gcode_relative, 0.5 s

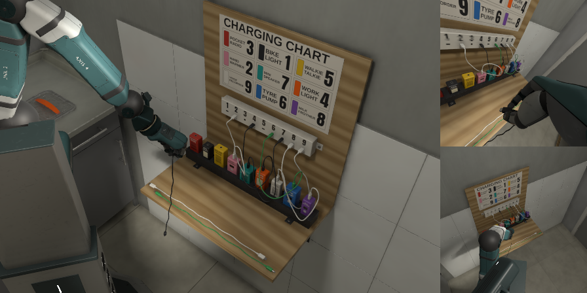R 18 -402 1095, 26 -1 -97, -49 -86 -13, 2, tips 15 34 124, 17 56 125, 6 45 62. Base. Camera -938 -305 1989, 72 -18 -67, -24 -97 0

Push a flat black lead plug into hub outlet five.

G91 G1 X0.0 Y0.0 Z0.0 A0.0 B0.0 C0.0 S0.0
M100 (base) 93.6 -12.3 -15.5
